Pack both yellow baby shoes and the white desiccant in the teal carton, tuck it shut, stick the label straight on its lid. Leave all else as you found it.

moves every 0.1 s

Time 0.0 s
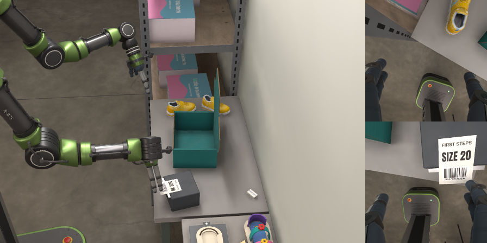C540 R472831564506599511530509405126t500425646i512574647m488574647e391759524 L456816689510599505547500412126t500575645i512426647m488426647e372753651

R499499499t500501500i500499500m500499500 L499499499t500499500i500501500m500501500
R499496498500501499500t500509500i500491500m500491500 L494499500501500499500t500491500i500509500m500509500
R498490496500502499500t500512500i500488500m500488500 L487500501502500497500t500488500i500512500m500512500
R495480492499503497500t500511499i500489499m500489499 L474501504504500493500t500489500i500511500m500511500
R493469488499505495500t500510499i500490499m500490499 L460502507506500490500t500489500i500511500m500511500
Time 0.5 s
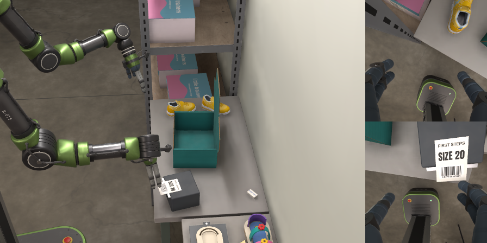C540 R472826563508599510527507404105t500438646i512560647m488560647e389760524 L451816690515599508547500411106t500562646i512439647m488439647e367755649

R489459483499508493500t500511500i500489500m500489500 L447502511508500487500t500489500i500511500m500511500
R485451479499510490500t500512500i500488500m500488500 L438502513509500486500t500489500i500511500m500511500
R481448476499511488500t500512500i500488500m500488500 L434502516509500485500t500489500i500511500m500511500
R479448475499512487500t500512500i500488500m500488500 L434502518508499486500t500500499i500500499m500500499
R479452476499513487500t500512500i500488500m500488500 L435502520507499487500t500492500i500506500m500506500
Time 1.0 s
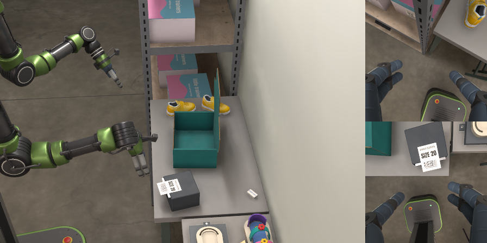C540 R465805553525597506513503401069t500456645i512543647m488543647e371763520 L424817697536591520547500412081t500550646i512451647m488451647e345762635

R481456478499512488500t500512500i500488500m500488500 L436502521506499488500t500496500i500504500m500504500
R484462482499510489500t500512500i500488500m500488500 L439502520506499489500t500495500i500505500m500505500
R486469485499508490500t500501500i500499500m500499500 L443502518506499489500t500492500i500506500m500506500
R489476488499506492500t500508498i500494499m500494499 L450502515506499490500t500483498i500513499m500513499
R491483491499504494500t500505500i500496500m500496500 L458502513506499491500t500501500i500501500m500501500
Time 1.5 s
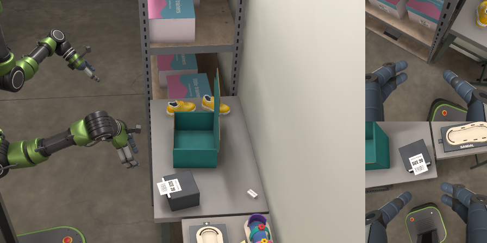C540 R459790546540592500500500400045t500469645i512531646m488531646e355763518 L400818706551581527548499412055t500535645i512463646m488463646e337763625

R494489494i500495500m500495500 L468501510505500493500i500496500m500496500
Rt500503500i500497500m500497500 L476502507504500495500
Rt500513497i500489498m500489498 L485501504502500497500i500497500m500497500
R499499499500501500500t500504499i500497499m500497499
Rt500497501i500501501m500501501 L497499500
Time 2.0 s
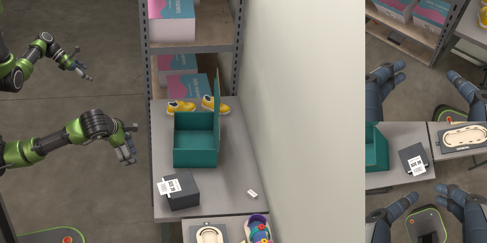C540 R458788545542591499498500400028t500478644i512523645m488523645e353762518 L392819709556577531548500412069t500544646i512457647m488457647e337763623

hold
R499500500i500503501m500503501
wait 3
R498499499
hold
L498499499
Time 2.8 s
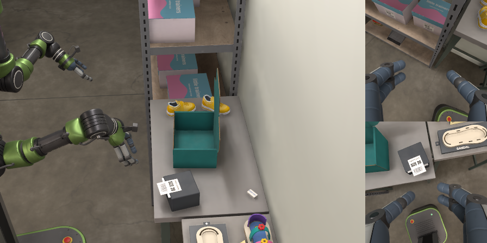C540 R458788545542591499498500400038t500472645i512527647m488527647e352762518 L392819709556577531548500412069t500544646i512457647m488457647e337763623

hold
R499500499
hold
hold
B505504502
B513510505
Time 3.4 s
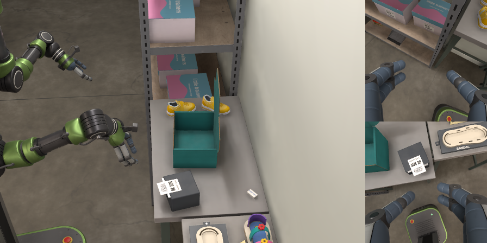C540 R458788546542591499498500400038t500472645i512527647m488527647e353762518 L392818709556577531548500412069t500544646i512457647m488457647e337763624

B522517508
B530523511
B537529513
B543534515
B547537517
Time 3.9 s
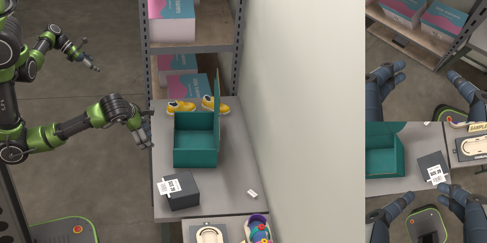C540 R473788569542591501502500400038t500472645i512527647m488527647e369762537 L399818729555577533552500415069t500544646i512457647m488457647e348763642

B549539519
B550540519
B551540519
B549539518
B546537517
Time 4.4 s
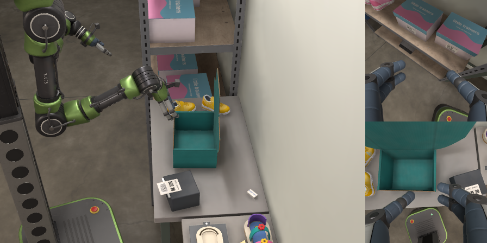C540 R494789608542591504509500400038t500472645i512527647m488527647e392762568 L409819763552577537558500419069t500544646i512457647m488457647e364763671

B543533516
B538529514
B530524511
B522518508
B514511506
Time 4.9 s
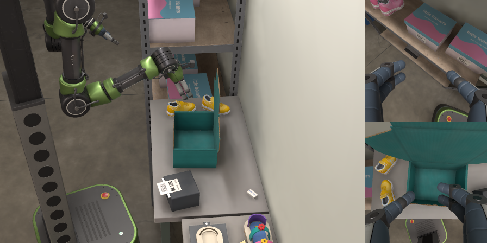C540 R506789636541591506514500401038t500472645i512527647m488527647e406762590 L414819786550577539562500421069t500544646i512457647m488457647e374763691

B506504503
hold
hold
hold
hold
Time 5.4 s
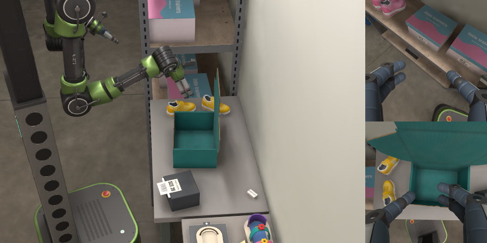C540 R507788636542591506515500401038t500472645i512527647m488527647e407762592 L413818786550577540562500422069t500544646i512457647m488457647e374763693

hold
hold
hold
hold
hold
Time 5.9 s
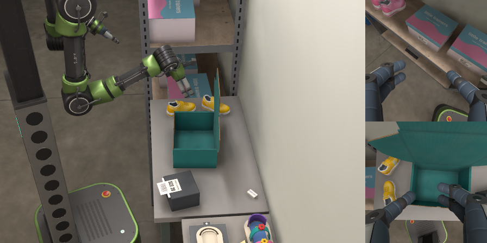C540 R507789637542591506515500401038t500472645i512527647m488527647e408762592 L414819787550577540562500422069t500544646i512457647m488457647e374763693

R499501498 L499501498
R500507499e501508500 L500507499e500508500
R500516500e501517500 L500516500e500517500
R500525500e500524500 L500525500e500524501
R499530500e498526499 L499530500e500526501
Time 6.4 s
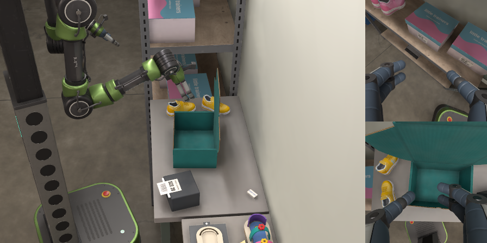C540 R507793637542591506515500401038t500472645i512527647m488527647e408767592 L414823787550577540562500422069t500544646i512457647m488457647e374768693

R499530499e498526499 L499530499e500526501
R499528499e499526500 L499527499e500526500
R499524499e500526500 L499523499e500526500
R499517499e502525501 L499517499e500524499
hold
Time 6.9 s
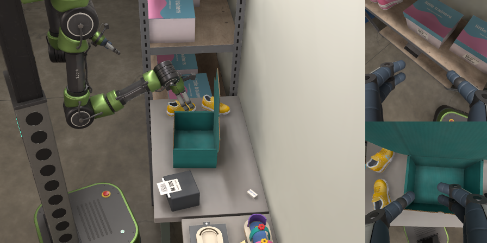C540 R507805637542591506515500401038t500472645i512527647m488527647e407778592 L414835787550577540562500422069t500544646i512457647m488457647e374779693

hold
hold
hold
R501502492
R504504483501501499500
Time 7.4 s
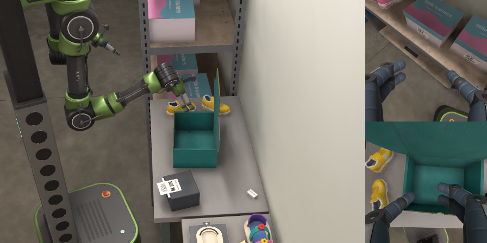C540 R507806636542591506515500401038t500472645i512527647m488527647e408780592 L414836787550577540562500422069t500544646i512457647m488457647e374781693

R508507470502501499500
R511511458502502498500
R513514447503503497500
R513516440502503497500
R512517436502503497500
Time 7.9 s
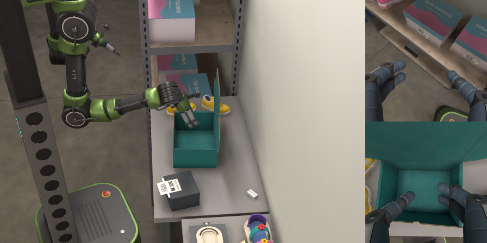C540 R513812616545589508512504401038t500472645i512527647m488527647e405780595 L414836787550577540562500422069t500544646i512457647m488457647e374781693

R512517435501504496500
R511518435500504496500
R510519435499504496500
R511520436499504497500
R512522436498504497500
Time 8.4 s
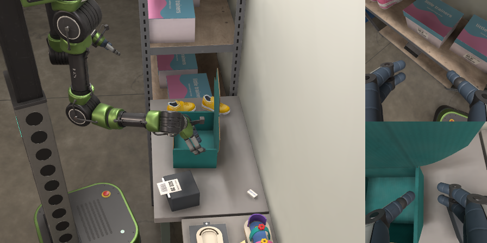C540 R518820587550586507506504400038t500472645i512527647m488527647e410780598 L414836787550577540562500422069t500544646i512457647m488457647e374781693

R516522438498504498500
R521523440498503498500
R528523444498503499500
R535523448498503499500
R542522455498504500500
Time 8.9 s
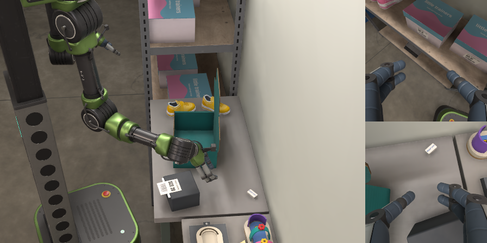C540 R529831562552585503502502400038t500472645i512527647m488527647e426780591 L414836787550577540562500422069t500544646i512457647m488457647e374781693

R548522462498504501500
R553521473496506502500
R555519484495507503500
R553517498493509503500
R549514508492511503500
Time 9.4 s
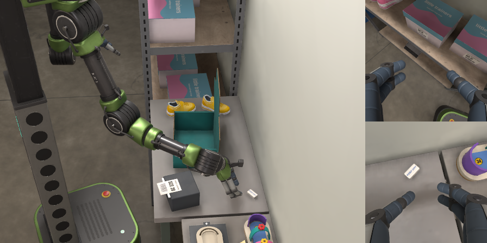C540 R553840553549587492492495400038t500472645i512527647m488527647e447775579 L414836787550577540562500422069t500544646i512457647m488457647e374781693

R541511516492511502500
R533508518492510501500
R523505517494507501500
R514503513496505500500
R507501508498503500500
